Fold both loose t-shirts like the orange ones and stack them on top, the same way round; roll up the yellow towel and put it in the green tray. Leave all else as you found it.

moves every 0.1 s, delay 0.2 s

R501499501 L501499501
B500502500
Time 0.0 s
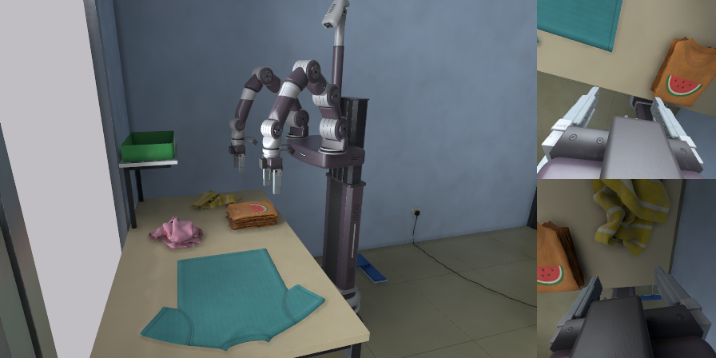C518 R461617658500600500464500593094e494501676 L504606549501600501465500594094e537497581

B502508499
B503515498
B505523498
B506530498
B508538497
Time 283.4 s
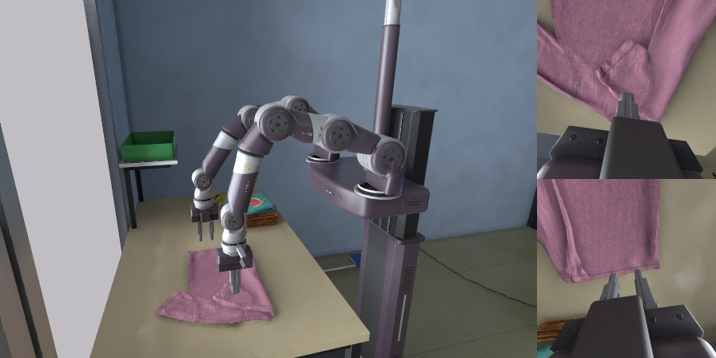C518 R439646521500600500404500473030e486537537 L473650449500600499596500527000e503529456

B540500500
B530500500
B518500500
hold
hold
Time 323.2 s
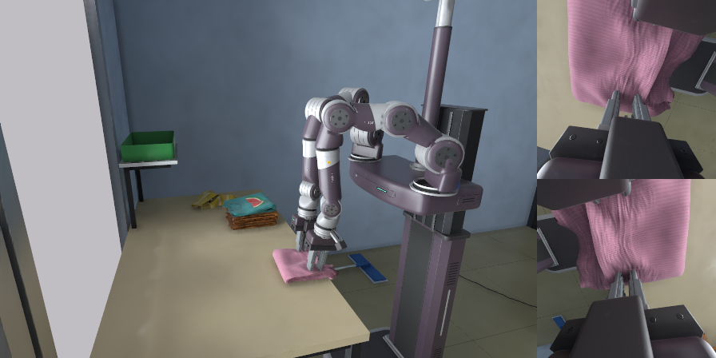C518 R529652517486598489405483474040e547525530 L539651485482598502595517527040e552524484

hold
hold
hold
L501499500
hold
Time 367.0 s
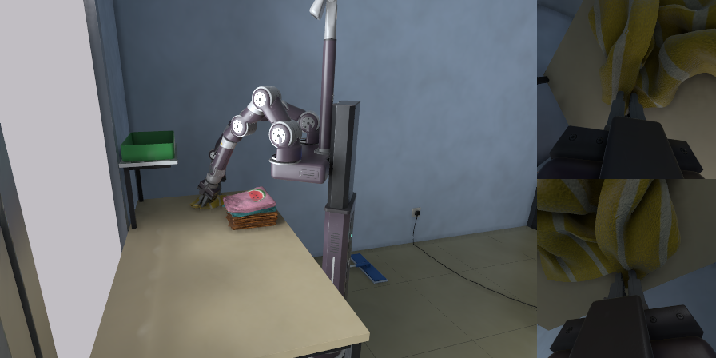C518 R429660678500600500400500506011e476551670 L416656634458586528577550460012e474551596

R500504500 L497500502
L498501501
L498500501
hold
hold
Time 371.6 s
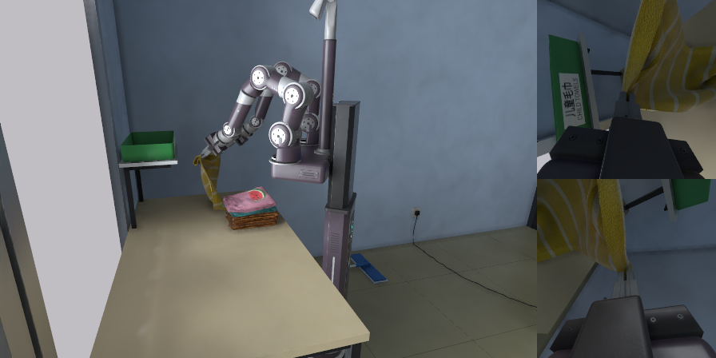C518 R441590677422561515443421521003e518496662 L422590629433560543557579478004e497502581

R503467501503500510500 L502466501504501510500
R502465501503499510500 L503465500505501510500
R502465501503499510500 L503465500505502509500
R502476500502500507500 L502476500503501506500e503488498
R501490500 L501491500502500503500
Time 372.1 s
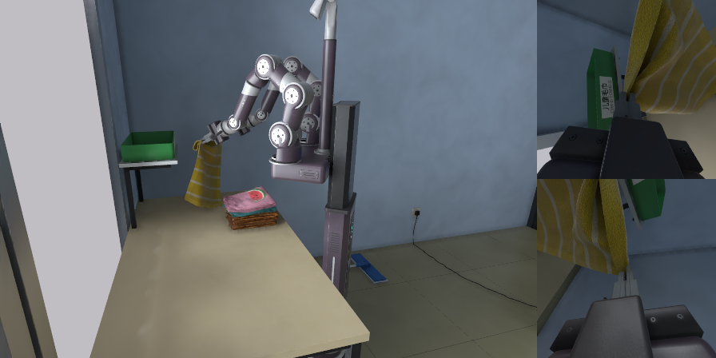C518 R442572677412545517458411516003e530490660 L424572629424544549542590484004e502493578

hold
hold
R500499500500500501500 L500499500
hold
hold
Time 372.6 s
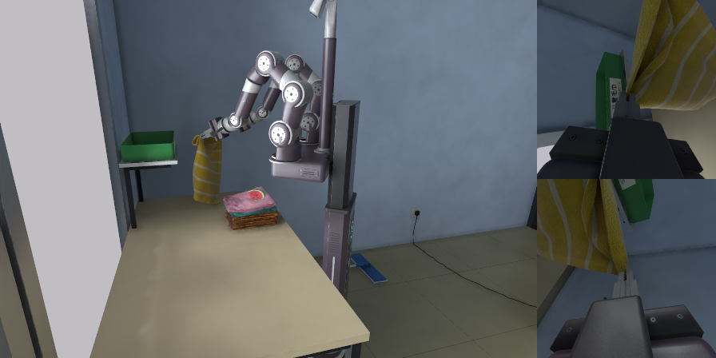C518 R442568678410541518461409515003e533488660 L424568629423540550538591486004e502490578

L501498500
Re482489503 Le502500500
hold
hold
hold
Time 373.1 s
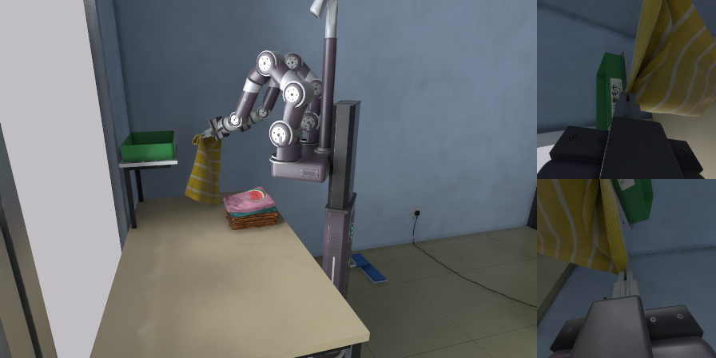C518 R442568677410541518461409515003e530486660 L424568629423540550538591486004e503490578

L502498500
R502495499e501497500 L502495500
R501489499e500490500 L501489499e499489500
R501483500e500484500 L501483499e499483500
R501479500e499479501 L501479500e499478501
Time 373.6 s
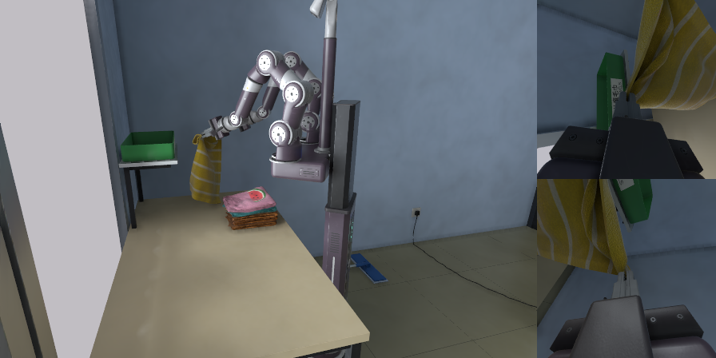C518 R442567677410540518462409515003e529485660 L424567629423540550538591486004e503489578

R501474500e499475500 L501474500e500475500
R501470500e503472500 L501470500e502473498
R501470499e505474499 L501470499e503474498
R501474499e502476500 L501473499e501476499
R501476500e500477500 L500475500e500477500
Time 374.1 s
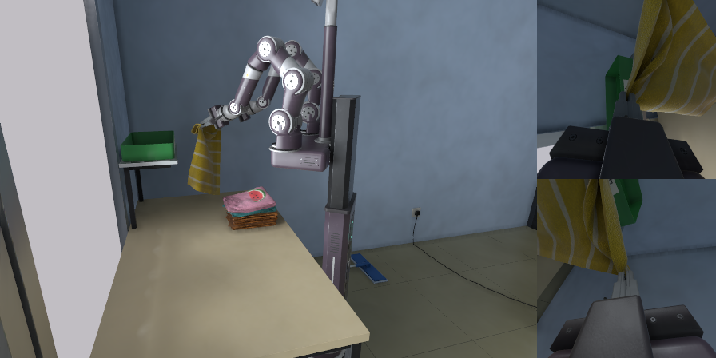C518 R442554678410540518462409515003e529473660 L424554629423540550538591486004e503477577

R501477500e499477500 L500477500e500478500
R500476500e500477500 L501476500e500477500
R500477500e499478500 L501477500e500477500
R501477500e500478500 L501477500e500478500
R502478499e500478500 L501478499e500478500
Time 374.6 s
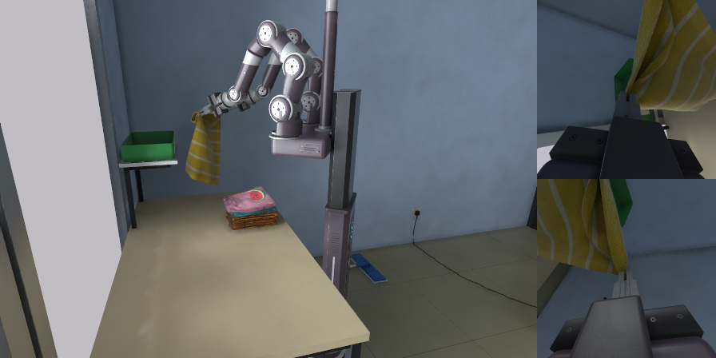C518 R442541678410540518462409515003e530460660 L424540629423540550538591486004e504464577

R501477499e500478500 L501477499e500478500
R501477500e499478500 L501477499e500478500
R501478500e498478501 L501478500e499478501
R501482500e495480501 L501482500e496480503
R500488500e494485501 L500488500e496485503
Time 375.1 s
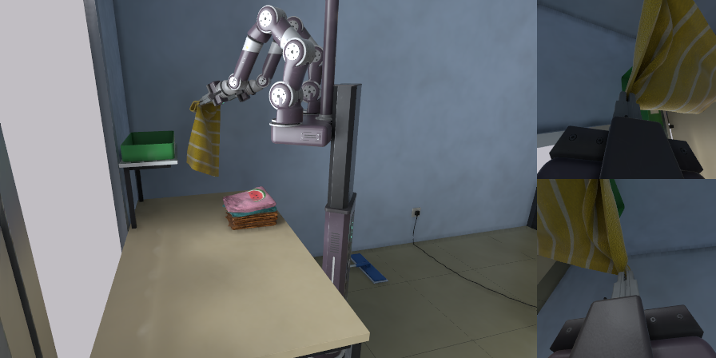C518 R442529677410540518462409515003e530448660 L424529629423540550538591486004e504452577

R500494500 L500494500e498493501
hold
hold
hold
hold
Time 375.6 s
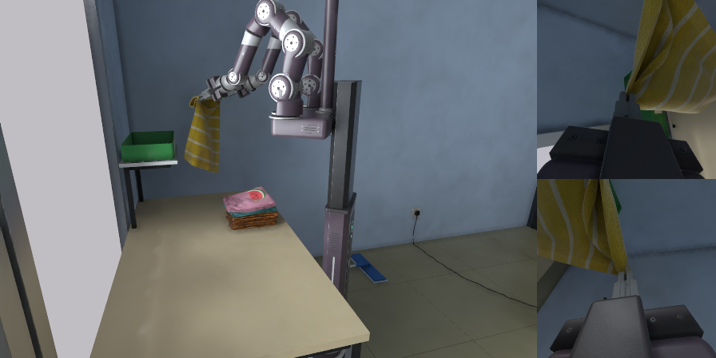C518 R442525678410540518462409515003e528442661 L424525629423540550538591486004e502446578

hold
hold
hold
hold
hold
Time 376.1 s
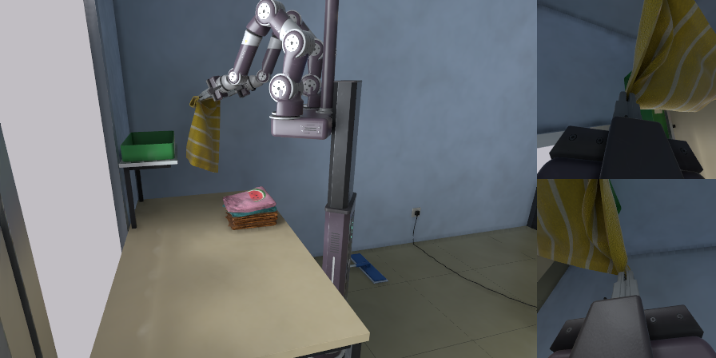C518 R442525678410540518462409515003e528442661 L424525629423540550538591486004e503446578

hold
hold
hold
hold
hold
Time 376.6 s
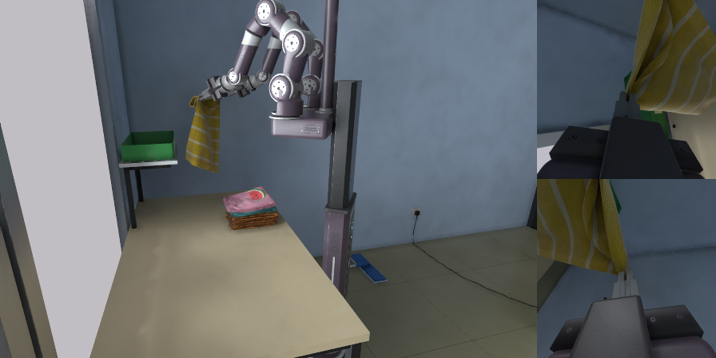C518 R442525678410540518462409515003e528442661 L424525629423540550538591486004e503446578

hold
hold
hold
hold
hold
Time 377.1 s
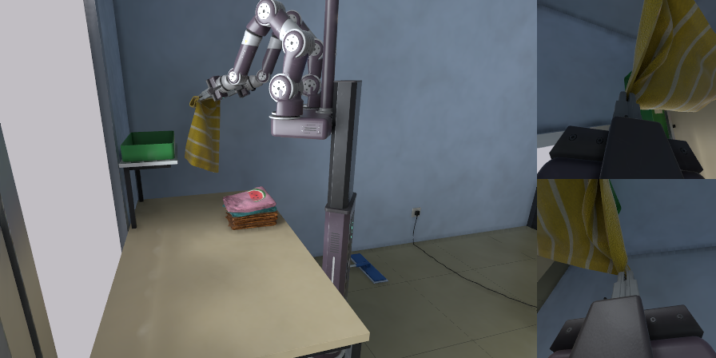C518 R442525678410540518462409515003e528442661 L424525629423540550538591486004e503446578

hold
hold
B499502502
B495509510
B489518520
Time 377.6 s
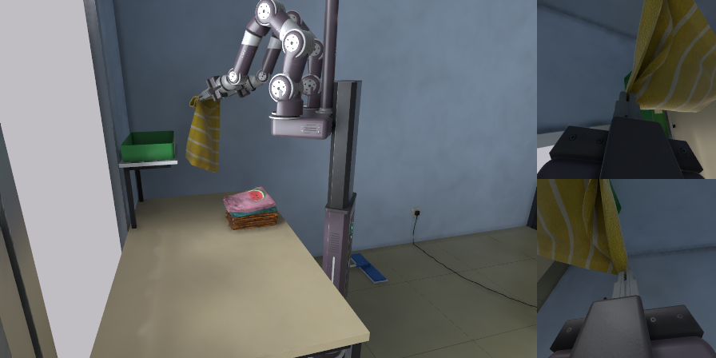C518 R442525677410540518462409515003e528442660 L424525629423540550538591486004e503446578

L502498494 B483526530
B478533539
B473540547
B469546554
B465550560
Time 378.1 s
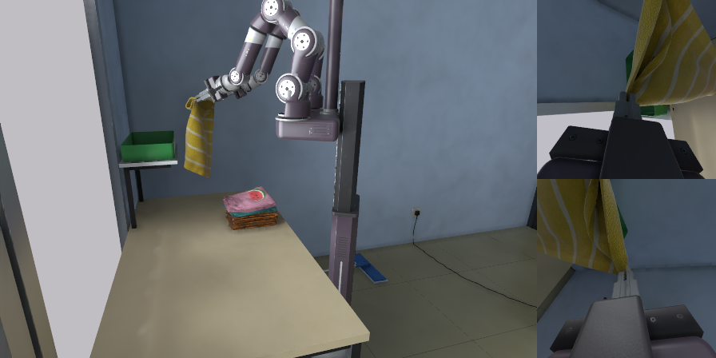C518 R438525651409540508461409511003e527442646 L426525602418540542539591490004e509446561

B463553563
B461555566
B461556567
B461555566
B463553563
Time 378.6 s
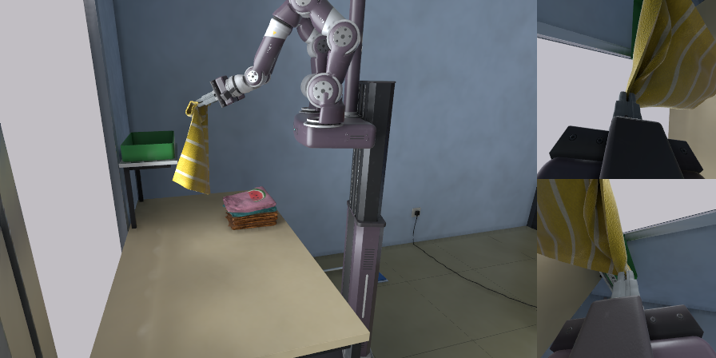C518 R441525592409540487459409501003e528442609 L440525541411540522541591499004e529446522

B466550559
B469546554
R500500504500499500500 B473540547
B478533539
B483525530
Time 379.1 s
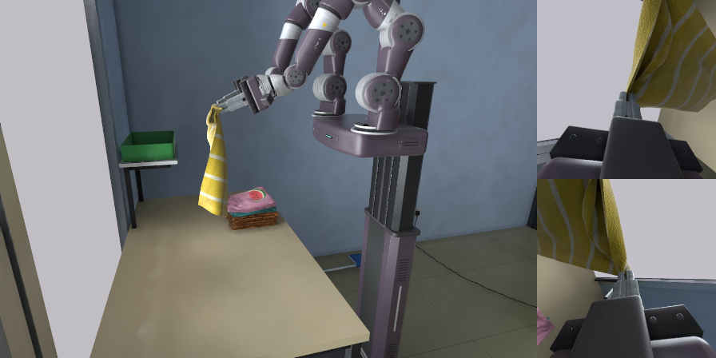C518 R459525533415540466460409491003e540442567 L470524483408540500539591509004e564446483

B489517520
B495508510
hold
hold
R498500501
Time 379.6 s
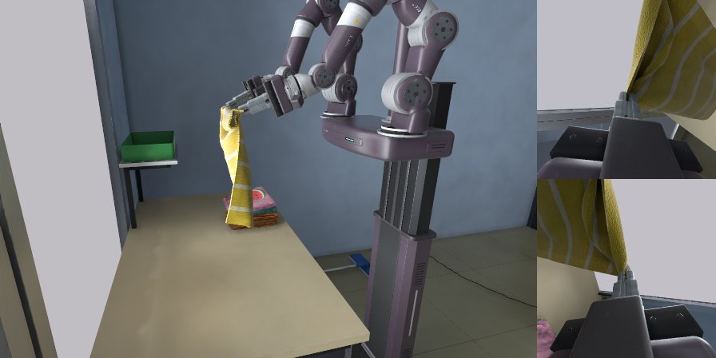C518 R467524518418540460461409489003e545442557 L481524469408539494539592512004e574446475

hold
hold
hold
hold
hold
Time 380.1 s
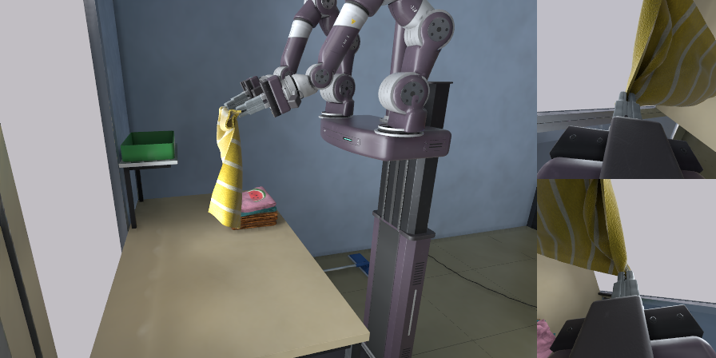C518 R466525519418540460461409489003e545442557 L480524470408540494539591511004e574446476

hold
hold
hold
hold
hold
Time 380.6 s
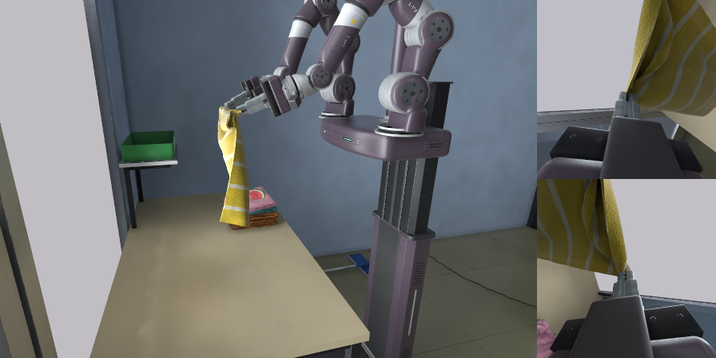C518 R465525519418540460461409489003e545442557 L480524470408540494539591511004e574446476

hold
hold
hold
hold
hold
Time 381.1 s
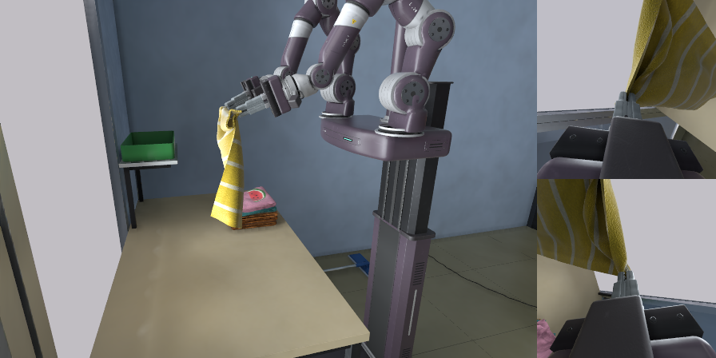C518 R466525519418540460461409489003e545442557 L480524470408540494539591511004e574446476

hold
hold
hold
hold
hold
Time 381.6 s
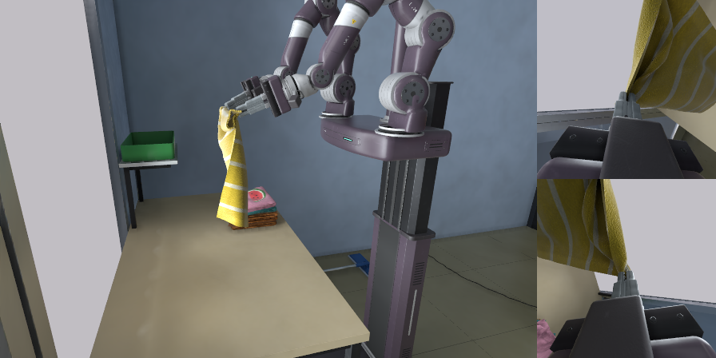C518 R466525519418540460461409489003e545442557 L480524470408540494539591511004e574446476

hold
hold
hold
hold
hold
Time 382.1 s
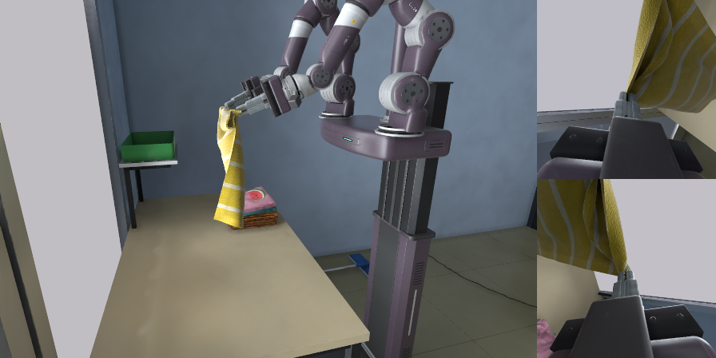C518 R466525519418540460461409489003e545442557 L480524470408540494539591511004e574446476

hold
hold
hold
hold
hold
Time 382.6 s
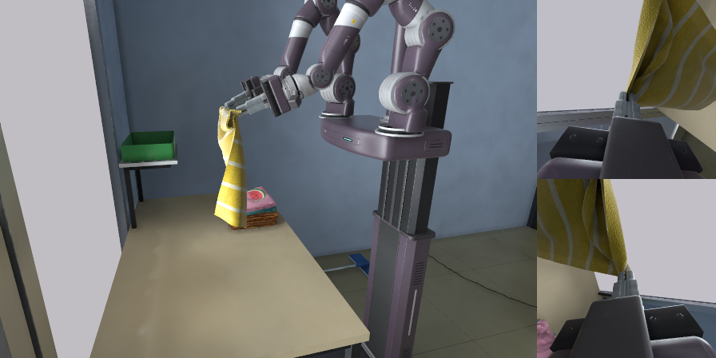C518 R466525519418540460461409489003e545442557 L480524470408540494539591511004e574446476

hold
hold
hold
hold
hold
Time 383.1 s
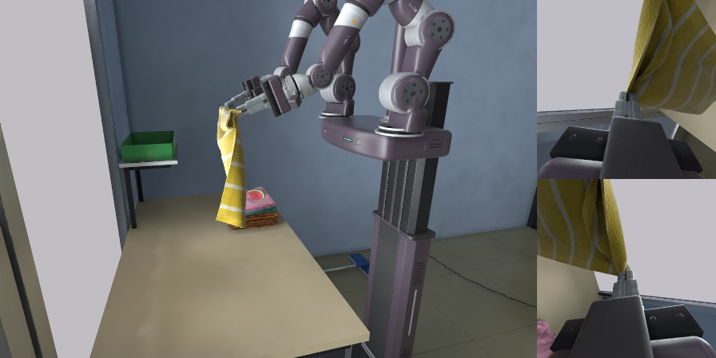C518 R466525519418540460461409489003e545442557 L480524470408540494539591511004e574446476

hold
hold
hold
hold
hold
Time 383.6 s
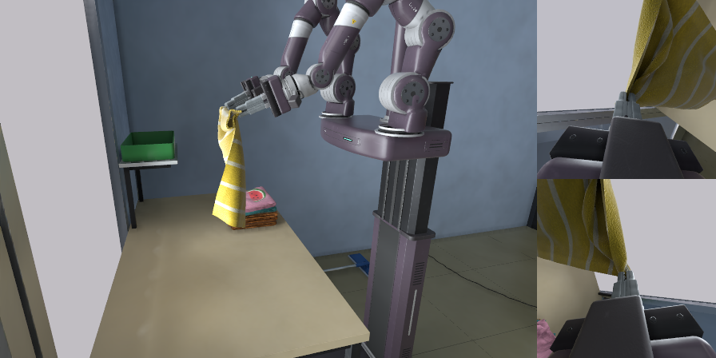C518 R466525519418540460461409489003e545442557 L480524470408540494539591511004e574446476

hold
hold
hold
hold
R499500499 L499500499
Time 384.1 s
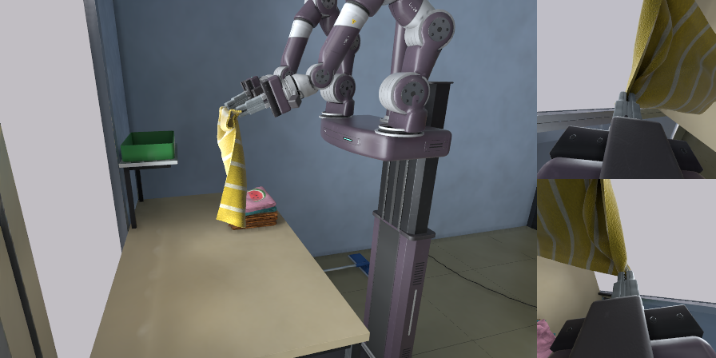C518 R466525519418540460461409489003e545442557 L480524470408540494539591511004e574446476

R489502495500500502500 L488505495500500502500e481504497
R478504490499500503500e488504494 L476512491499499503500e462507495
R471506487499500504500e476514488 L469516488499499504500e457513494
R470508487499500504500e472514487 L468517487499499504500e461517493
R472508488499500504500 L470516488498499504500
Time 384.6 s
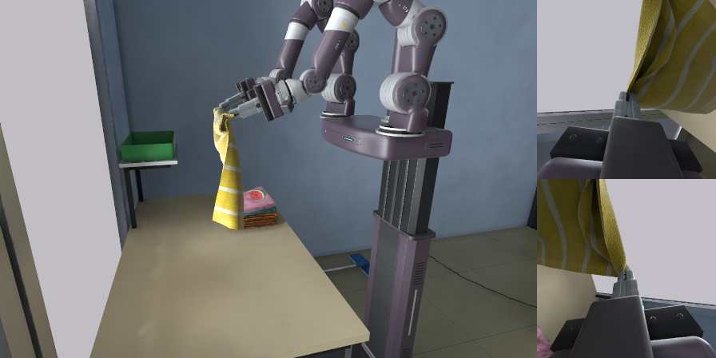C518 R459526516417538460463408489003e541444555 L473528467408537493537592511004e566448475

R475508489499500504500 L473516489498499504500
R476508490499500505500 L475516490499499504500
R476508490498500505500 L475516490499499504500
R476509490498500504500 L473517490498499504500
R475510490499500504500 L473518490498499504500
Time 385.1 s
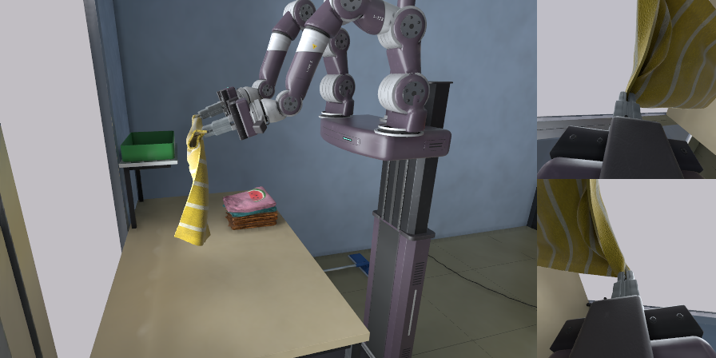C518 R444531510414531459470405491003e527452549 L456537461405531491530595509004e547458471

R475511490499500504500 L474518490499499504500
R476511490499500504500 L475518490499499504500
R476511491499500503500 L474520490499499503500
R475512491 L473521491499499502500
R474514490500500502500 L471521491499499502500
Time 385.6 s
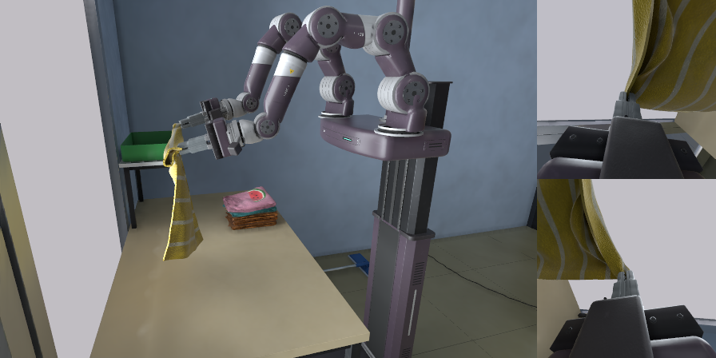C518 R429538504413525458476403493003e515464544 L441548456404525489524597507004e534473468

R472515490 L470522491
R472516491500501502500 L470524492500499501500
R474517492 L471524493
R477518493 L475524494
R481519494499500501500 L479524495499500501500
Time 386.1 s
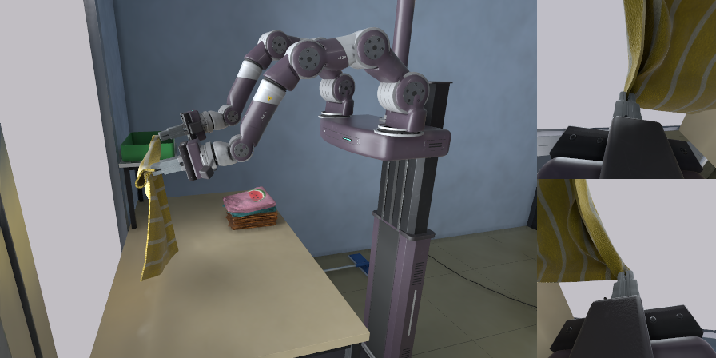C518 R414547499412523459478403493003e505477540 L423560451403522488522597506004e523491465

R487519496499500502500 L486524497499499502500
R493520498 L493524499
R502521501500501500500 L501524501500500500500
R510522503501500499500 L508524503501500498500
R518524505501500498500 L515524505501500498500
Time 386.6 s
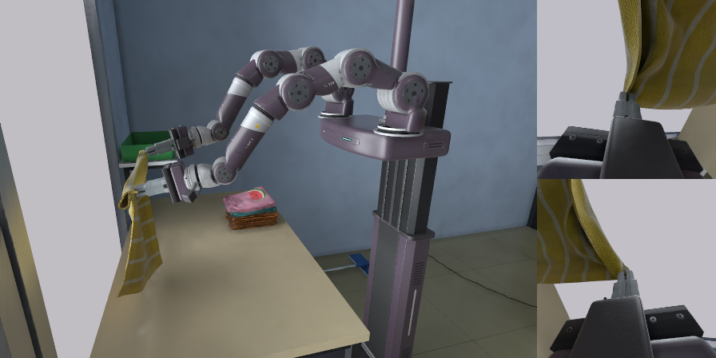C518 R406559497411522459479402494003e499493538 L414576449403522487521598506004e518513464

R524526507501500497500 L520526507501500498500
R529527509500499497500 L524526507501501498500
R530527510500499498500 L525525508501501497500
R529527509501499498500 L525524508501500497500
R529527509501500497500 L524524507501500497500
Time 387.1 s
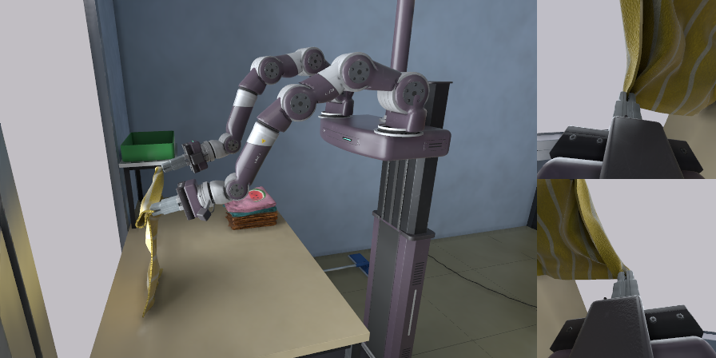C518 R417572500413526459474404493003e499496537 L423588451404526488525597507004e519517465

R527526508501500496500 L522523506501500497500
R525525507501499496500 L522522506502500496500
R525525508501499496500 L522522507502500495500
R525525508501500495500 L521521507501501495500
R526526508502500495500 L521522506501501495500
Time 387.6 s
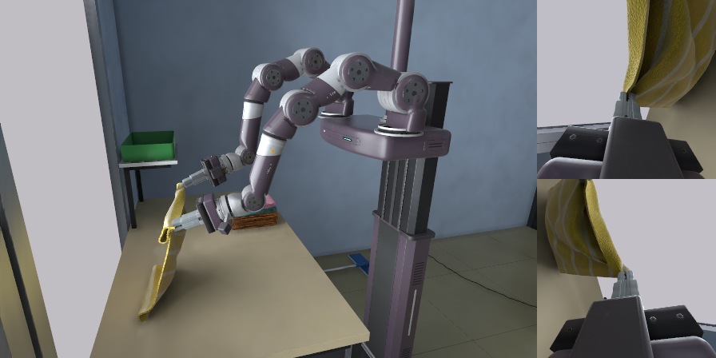C518 R432588504415533458468406491003e501503537 L436602455406533489532594510004e521521466

R525524508502499495500 L521521506502500495500
R525524508501499495500 L521520506502500495500
R525523508501500495500 L521519506502500495500
R525524508501500495500 L522519507502500495500
R524523507501499495500 L522519507501500495500
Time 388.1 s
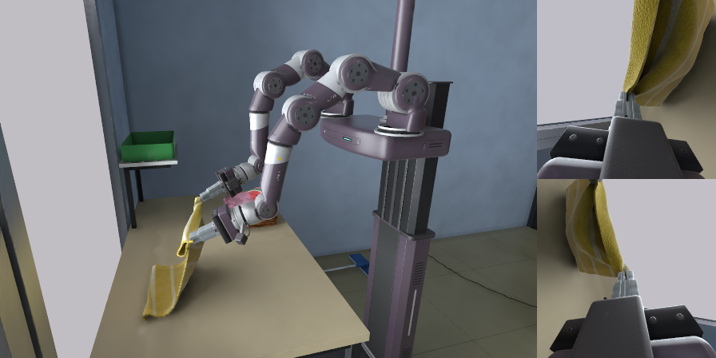C518 R444601508419541459460409488003e502508536 L446613458409541490540591512004e522524467

R525523507502499495500 L521519506501501495500
R524522508502500494500 L520518506502501495500
R525523508502500494500 L521518506502500494500
R525522507502500494500 L521518507502500494500
R524522508501500494500 L521517507502500494500
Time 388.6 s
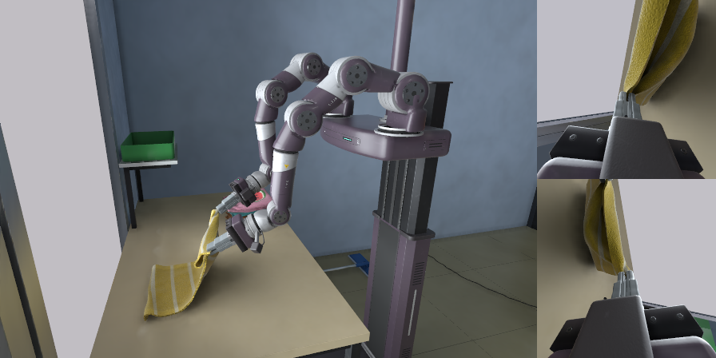C518 R457614512423550459451414486003e504515536 L457624461414550492548586514004e524528468

R523522508501499494500 L521517507502500494500
R524522507502499494500 L520517506502500494500
R522519507502500494500 L519515506501500494500
R515512504501500496500 L513509504501500496500
hold
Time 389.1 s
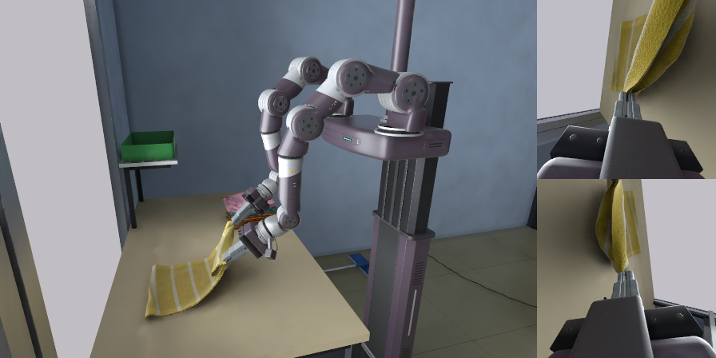C518 R470626515429559460443420483003e506523535 L468633464420559494558580517003e525531469

hold
hold
hold
R510508504501500497500 L509506503500500498500
R519517507502500495500 L517512505501500495500
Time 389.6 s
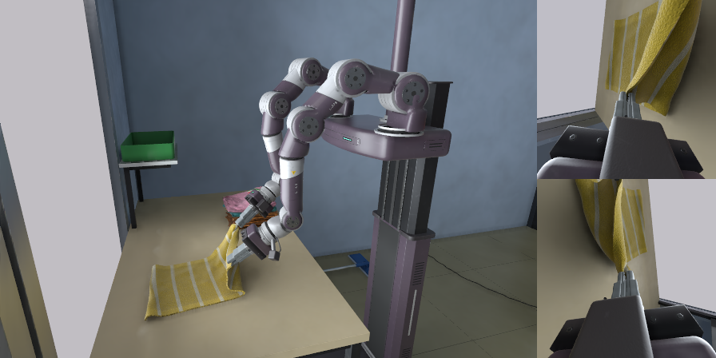C518 R472628516431560460441421483003e506525535 L470635465421561494559579517003e525532469

R523519507502500494500 L521515506502500494500
R523518507502500494500e502513498 L520514506502500494500
R522518506501500494500e501512498 L519513506502500494500e501503501
R521517506501500493500 L518512506502500494500
R520516506502499494500 L517511506502500494500
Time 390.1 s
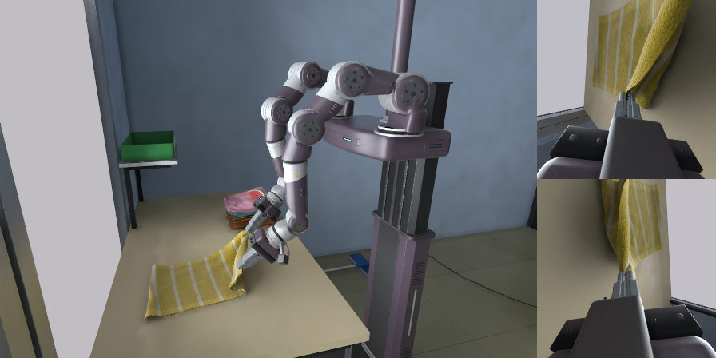C518 R482637519437567462434427481003e508530534 L479642467427568496566573519003e526534470

R520515506502499494500 L518511506501500494500
R519514506502500494500 L518511505501500494500
R519514506502500494500 L517510505502500494500
R518513506502500495500 L516509505502500494500
R518513506502500495500 L516509505501500494500
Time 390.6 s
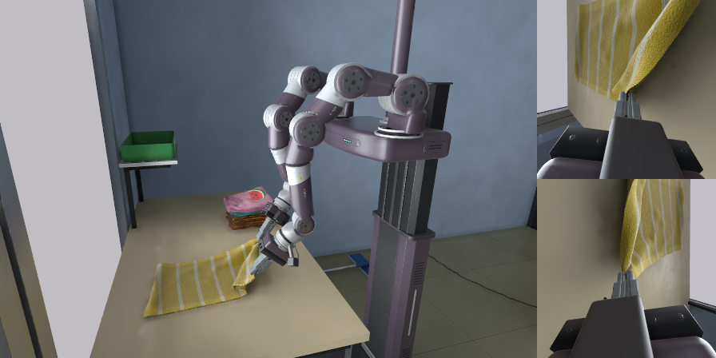C518 R492646521445575464427435479003e510535533 L488648470434575498573565521003e527536472

R517512505502500494500 L516508505501500495500
R517511505502500494500 L516508505502500494500
R516510505502500494500 L515507505502500494500
R515509505502500495500 L513506505501499495500
R509506503 L509503503
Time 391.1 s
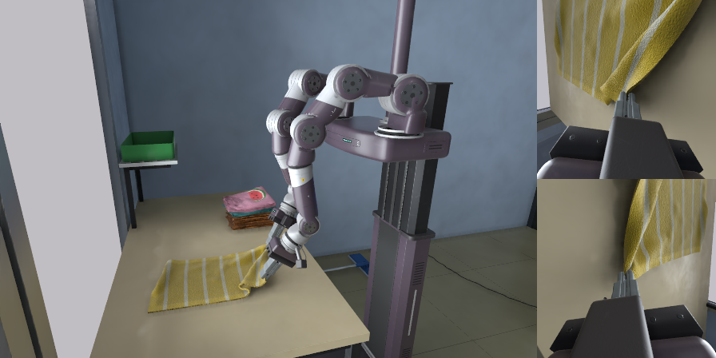C518 R501653524452581466421444477003e513540533 L496653473443582500580556523003e528537473

L504500501500500499500
R501499501500500499500
hold
hold
hold
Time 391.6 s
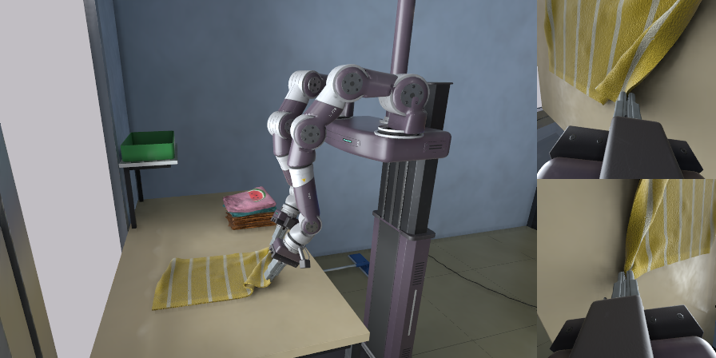C518 R504655525455583467418447476003e513541532 L499655474445584500581553523003e528538474

hold
R501500500500502500500 L507497500499501500500
R501500500500503500500 L513494500498502500500
R501499501499503500500 L516493500498502500500
R501499501499503499500 L516495501498502500500
R501500501 L516497501498502500500
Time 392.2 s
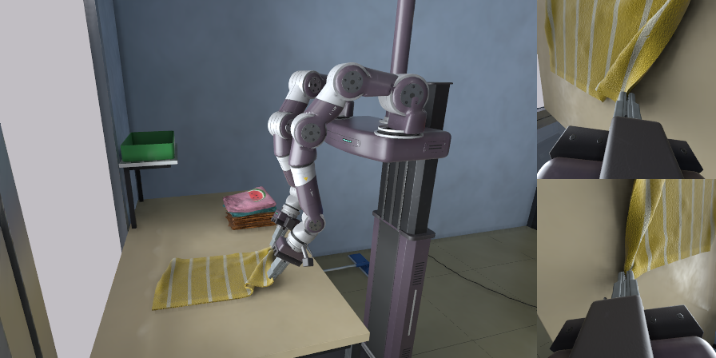C518 R504655525454583468418447479003e514541532 L503653473445584499582554520003e528536474

R500500501500502500500 L516498501498501500500
R500500501499502500500 L516499502
L515501502500501499500
L515503502
L515504503
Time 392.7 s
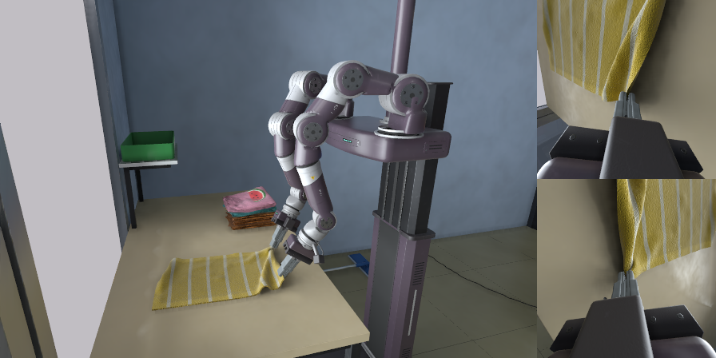C518 R504656525454583469417447483003e514542531 L511652474445584498582554518003e530536475

R501500500 L515505503
L515506503500500499500
L509504502
hold
hold
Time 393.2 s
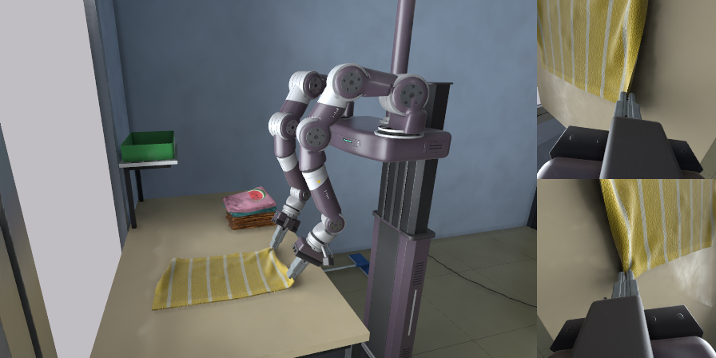C518 R504656525454583468417447483003e514542531 L518655475446584499583553518003e532540475

hold
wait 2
L502500500
hold
L501500500
hold
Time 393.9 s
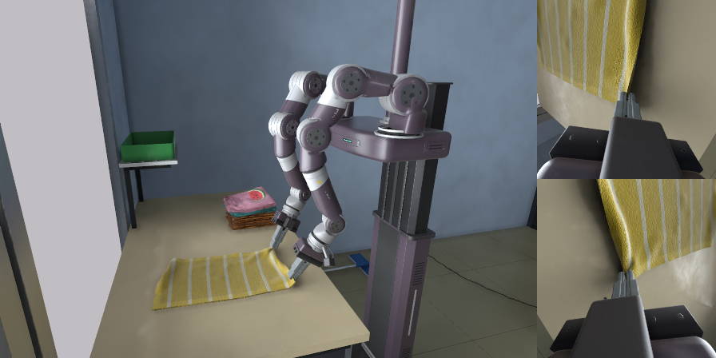C518 R504656525454583468417447483003e514542531 L518655475446584499583553518003e532540476

hold
R501499501
L501498500
hold
R501499500e497500497 Le495501499
Re495501495 Le494502499
Re496501496 Le496501499
hold
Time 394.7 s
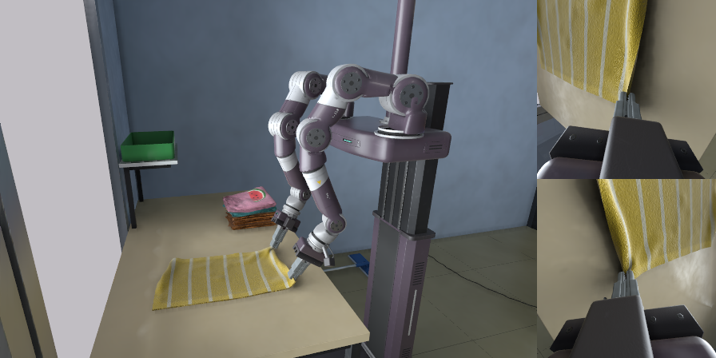C518 R504656525454583468417447483003e514542531 L518655475446584499583553518003e531540475

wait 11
R501499501
hold
hold
R507500502502501496500 L507495502501500496500
R514500503504501492500 L512491503501500491500
